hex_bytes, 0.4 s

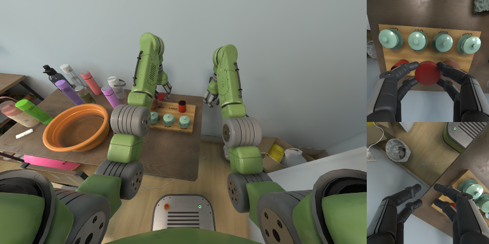R 163 491 499, -1 100 0, -84 -1 -54, 25, tips 19 -21 147, 18 20 146, -18 20 147, -18 -20 146. L -124 460 523, 0 100 0, -99 0 12, 33, tips 19 24 146, 18 -25 146, -18 -25 146, -18 25 146. Base. Head 0 53. Camera 1388, 0 80 59, 100 0 0

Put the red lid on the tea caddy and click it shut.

7FF81E7F1809800800CD68008008008008008008008008008008008008128167FC8027F8800DAC80080080080080080C8008008008008008008667557A9800800
